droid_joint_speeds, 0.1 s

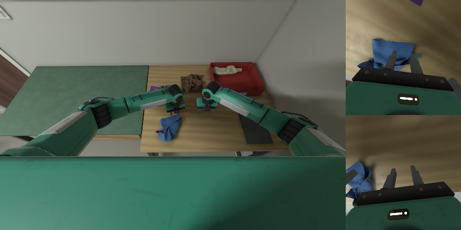R joints 43 34 -67 88 52 -82 49, 565 -193 83, 0 0 -100, 0 -100 0, 40. L joints 52 10 -84 71 54 -78 79, 565 -13 58, -1 1 -100, 27 -96 -1, 36. Torso joints 822. Base. Head 0 60. Camera 123 -1 816, 50 0 -87, 0 -100 0

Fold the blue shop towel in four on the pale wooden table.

[0.00, 0.00, 0.00, 0.00, 0.00, 0.00, 0.00, 0.64, -0.06, -0.04, -0.04, -0.15, -0.10, 0.16, 0.10, 0.68, 0.002, 0.000, 0.000, 0.00, 0.00, 0.00]
